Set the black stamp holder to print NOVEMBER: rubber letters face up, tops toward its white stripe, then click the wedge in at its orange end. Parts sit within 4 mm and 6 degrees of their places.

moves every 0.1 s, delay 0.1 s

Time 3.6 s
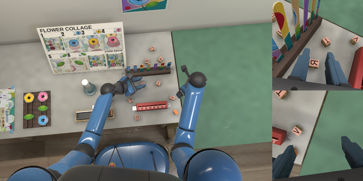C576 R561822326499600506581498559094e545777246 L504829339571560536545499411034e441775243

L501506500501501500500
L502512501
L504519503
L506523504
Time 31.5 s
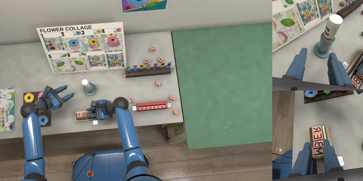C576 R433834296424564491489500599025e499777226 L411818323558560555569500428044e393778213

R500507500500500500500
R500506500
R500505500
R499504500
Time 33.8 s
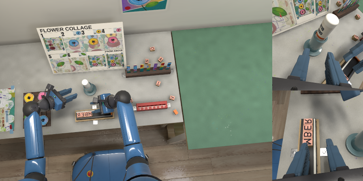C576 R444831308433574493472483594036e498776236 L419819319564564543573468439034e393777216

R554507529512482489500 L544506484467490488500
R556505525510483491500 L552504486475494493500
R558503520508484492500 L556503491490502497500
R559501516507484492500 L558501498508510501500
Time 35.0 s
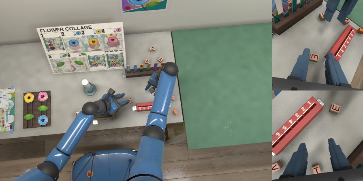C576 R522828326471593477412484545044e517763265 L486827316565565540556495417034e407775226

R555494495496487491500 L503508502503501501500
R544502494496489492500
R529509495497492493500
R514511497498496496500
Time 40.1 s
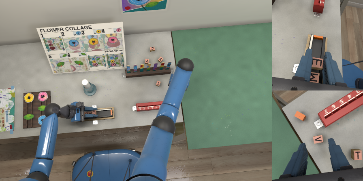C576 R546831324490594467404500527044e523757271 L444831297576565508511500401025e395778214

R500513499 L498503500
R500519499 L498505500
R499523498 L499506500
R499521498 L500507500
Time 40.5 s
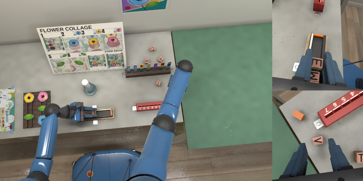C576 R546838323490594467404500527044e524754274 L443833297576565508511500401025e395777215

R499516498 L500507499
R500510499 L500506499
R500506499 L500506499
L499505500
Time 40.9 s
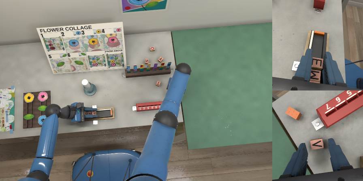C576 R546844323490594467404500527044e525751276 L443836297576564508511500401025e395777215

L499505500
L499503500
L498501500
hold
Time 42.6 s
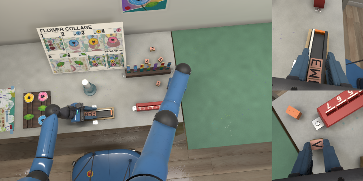C576 R546843323491594467404500527025e524753275 L442834297576564508511500401036e395777215

R498479507503503497500 L487472506500500501508
R493479514508508493500 L472477512500500502500
R485483519512514490500 L460485518499499502500
R468488519512520492500 L458491519499499502500
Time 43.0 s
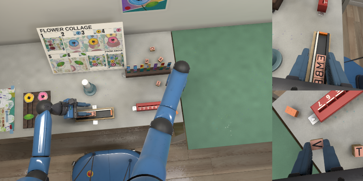C576 R543834329497598479408506539025e519761267 L431825302574566509512500401044e393777218

R452492515511523496500 L462494516500500502500
R442496504505523501500 L473496511500500502500
R438498492500521506500 L484497506
R437498487498519508500 L493498503
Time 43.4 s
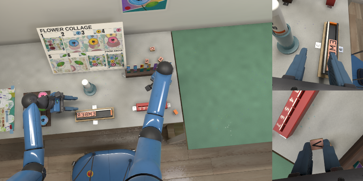C576 R519832331493599489427502568025e509767259 L418823308573568509512500401044e391776224

R437498484497517508500
R438498484497517507500
R438498484499517506500
R438496481499516505500
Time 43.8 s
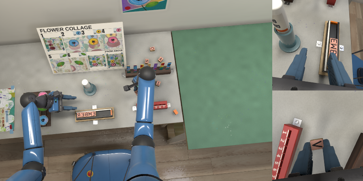C576 R491831324481598489447499585025e502772250 L418822308573568509512500401044e391776224

R440495477499516505500
R443494472498515504500
R446493468497515504500
R448493466498515504500
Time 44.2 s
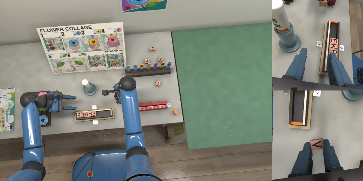C576 R466828312474596492469499595025e497775238 L418822308573568509512500401044e391776224

R451494467498514505500
R459502472498512505500
R469510478499510504500
R482514488 L500500500
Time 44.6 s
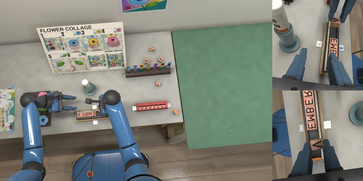C576 R448828299467594496487500599025e497777227 L418822308573568509512500401044e391776224

R493514495500502501500
R499508499
hold
hold
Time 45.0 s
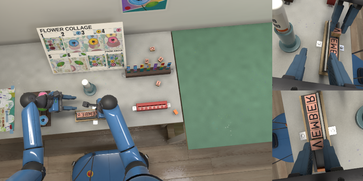C576 R446832298466594496489500599025e497777226 L418822308573568509512500401044e391776224

hold
R501504500
R501509500
R501510500
R501508500
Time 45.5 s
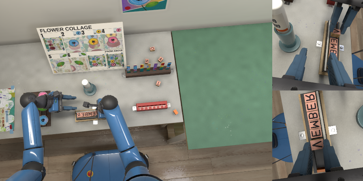C576 R446835298466594496489500599025e498777226 L418822308573568509512500401044e391776224

R500507500
R500506500
R500505500
R499504500
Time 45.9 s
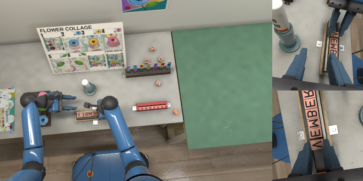C576 R446838298466594496489500599025e497777226 L418822308573568509512500401044e391776224

R498503500
hold
R499500499
hold
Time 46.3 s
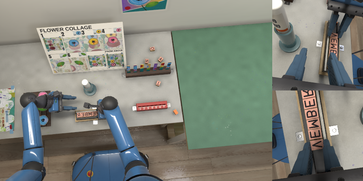C576 R446839298466594496489500599025e497777226 L418822308573568509512500401044e391776224

hold
hold
R500500500500500500511
hold
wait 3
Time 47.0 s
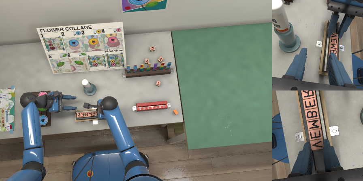C576 R446839298466594496489500599036e497777226 L418822308573568509512500401044e391776224

hold
R500495500
R500488500
R497480502499502507500
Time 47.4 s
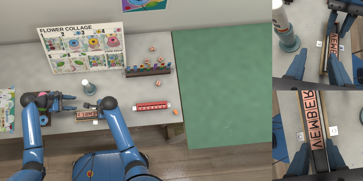C576 R446837298466594496489500599036e497777226 L418822308573568509512500401044e391776224

R491472505498505519500
R488473508499507527508
R489479509500509529500
R493485508500508524500
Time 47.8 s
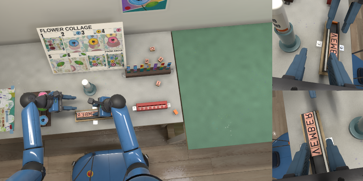C576 R441826301435576500499499600039e500778223 L418822308573568509512500401044e391776224

R496491506500506516500
R497496503500504509500
R499498501
R500499501
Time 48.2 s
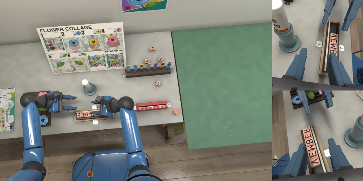C576 R440823303424565504506500600044e501778222 L418822308573568509512500401044e391776224

hold
hold
B500498502
B498495510
B496491522
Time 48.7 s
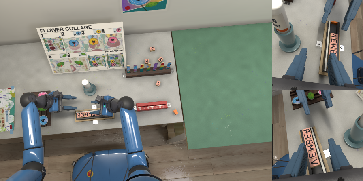C576 R440823303424565504505500600044e501778222 L418822308573568509513500401044e391776223

B495487533
B494482543
B492478552
B491474559
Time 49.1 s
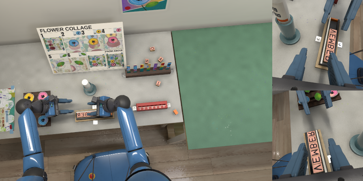C576 R434823299424565495494500600044e505778227 L411822301571568517524500403044e395776214

B490472566
B490470571
B490468575
B490468576
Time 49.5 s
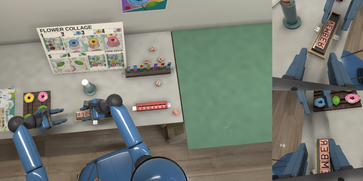C576 R426823291427565480473500596044e509778235 L403822288566568532543500410044e406776199

B490468576
B490469573
B490471569
B490473565
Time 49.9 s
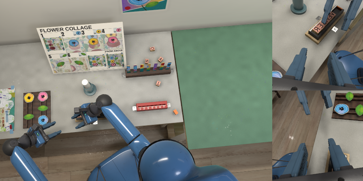C576 R418823280434565463451500587044e512778245 L396822273557568546563500422044e419776186

B492476558
B493479549
B494484539
B495488529
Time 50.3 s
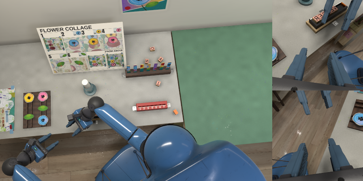C576 R414823271441565453437500578044e513778252 L394822260548568555575500434044e430776179

B497493518
B499497508
hold
hold
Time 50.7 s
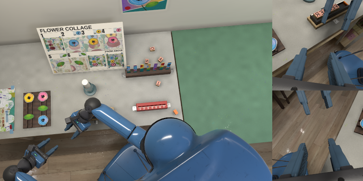C576 R413823269443565450434500575044e513778254 L394822257546568557578500438044e433776178

hold
hold
hold
R506499506496503496500
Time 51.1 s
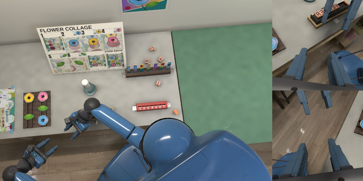C576 R413823269443565450434500575044e513778254 L393822257546568557578500438044e433776178

R513499514492507490500
R525499525486513481500
R535499536481518474500
R540498544482520472500
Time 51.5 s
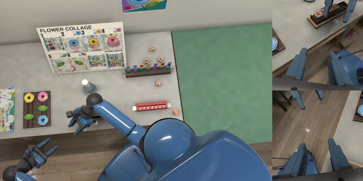C576 R421823277449568447449525582044e511777257 L394822257546568557578500438044e433776178

R541498548485520471500
R540498551488520472500
R536498553493519475500
R531498556497519478500
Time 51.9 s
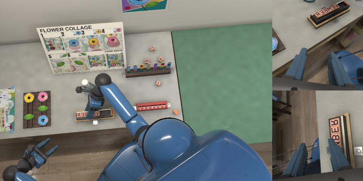C576 R439822299463575446492556582044e506776267 L394822257546568557578500438044e433776178

R527498560501520480500
R522498563505521483500
R518498565508523486500
R517497565510523489500
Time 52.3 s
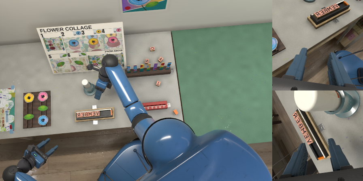C576 R449821326469586458533551580044e503772280 L394822257546568557578500438044e433776178

R518493564511523492500
R523488561511524495500
R530484556510525499500
R540482547508525502500
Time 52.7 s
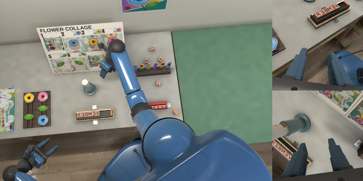C576 R459817353467593483565535567044e505769288 L394822257546568557578500438044e433776178

R548482538506524503500
R554488532505523502500
R556496530506521500500
R556507531508519496500
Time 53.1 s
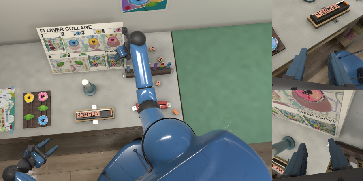C576 R481811370462592504584533543044e513769289 L394822257546568557578500438044e433776178

R555515532509516492500
R554522532510513488500
R552526531510511486500
R545528526509508486500
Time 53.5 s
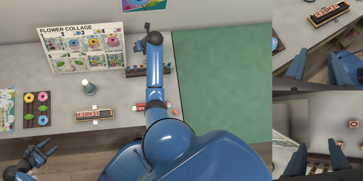C576 R505819384477594524595517525044e518769291 L394822257546568557578500438044e433776178

R534527520507504488500
R520521512504502492500
R508515505502501496500
R502508502
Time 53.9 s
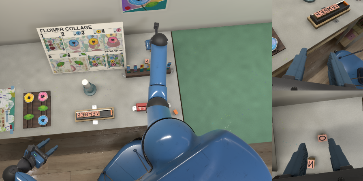C576 R518829392492594533598501519044e519768293 L394822257546568557578500438044e433776178

R500502500501499499500
hold
hold
hold
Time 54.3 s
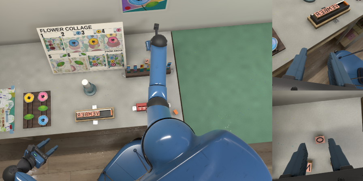C576 R518831392493594534598500520044e519768293 L394822257546568557578500438044e433776178

hold
R499501500
hold
R499499500
hold
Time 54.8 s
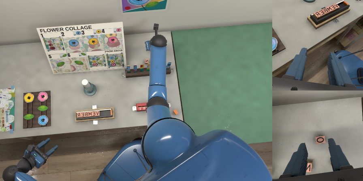C576 R518831392493594534598500520044e518768293 L394822257546568557578500438044e433776178

R500500499
hold
R501503500500501500500
R503508500
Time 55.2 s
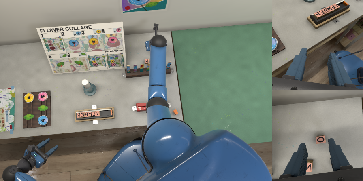C576 R517831392493594534598500520044e518768293 L394822257546568557578500438044e433776178

R504515500500501500500
R503522501
R502523502
R501519502
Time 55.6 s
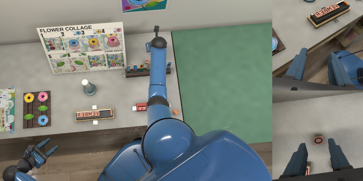C576 R519839392494594533598500518044e519766295 L394822257546568557578500438044e433776178

R500513501
R500508500
R500503500500500500470
hold
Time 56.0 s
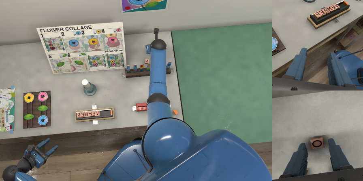C576 R519844393494594533598500518044e519765297 L394822257546568557578500438044e433776178

R500500500
hold
hold
hold
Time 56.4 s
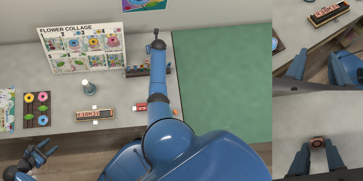C576 R519845393494594533598500518026e519765297 L394822257546568557578500438044e433776178

hold
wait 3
R500492500
R498483500
R493472498502497499500
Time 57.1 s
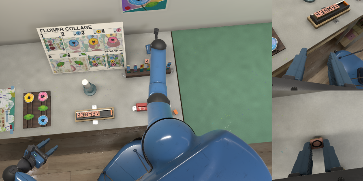C576 R519842393494594533598500518025e519766296 L394822257546568557578500438044e433776178

R488462495503494498500
R480456490504491498500
R473455485505488498500
R468456479506486497500
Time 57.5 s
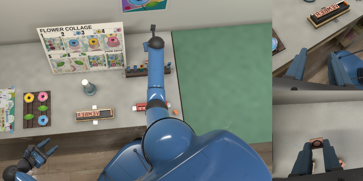C576 R512825390492592538596496529025e516771286 L394822257546568557578500438044e433776178

R464456476506484497500
R460459472505482498500
R458464469504481498500
R457471465503480498500
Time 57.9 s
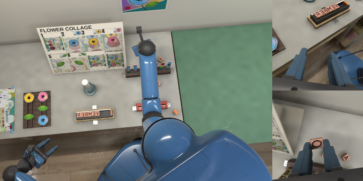C576 R496806378486589544585489551025e513775274 L394822257546568557578500438044e433776178

R456478460502480499500
R458487454500479499500
R461495448499478498500
R465503445499478498500
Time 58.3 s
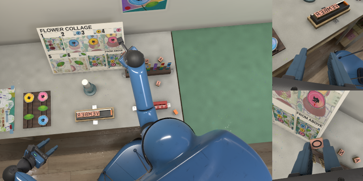C576 R477798359475588540565485574025e513777263 L394822257546568557578500438044e433776178

R469510443497479498500
R472517442495479498500
R475522442495478497500
R477526442494478497500
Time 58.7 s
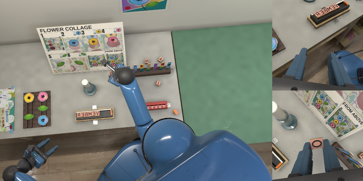C576 R464803334468591527538486591025e518778250 L394822257546568557578500438044e433776178

R479529443493478498500
R480532445492478498500
R482535448493478499500
R487536457494482500500
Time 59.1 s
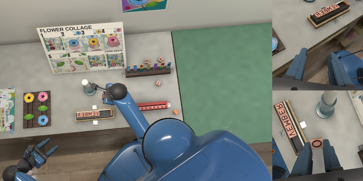C576 R455816310466594507506494600025e524777243 L394822257546568557578500438044e433776178

R492534469495487500500
R496527482497493500500
R499518492
R500509497500499500500
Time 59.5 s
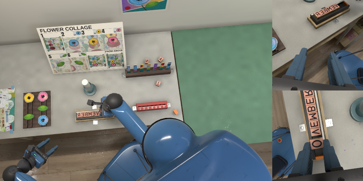C576 R452829298466594497489500599025e526777241 L394822257546568557578500438044e433776178

hold
hold
hold
hold
R500508501
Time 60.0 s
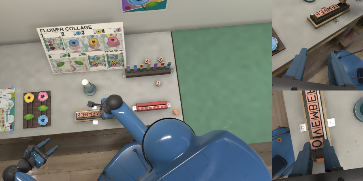C576 R452830298466594497489500599025e526777241 L394822257546568557578500438044e433776178

R499516502500501500500
R499515501
R500509500
R500506500
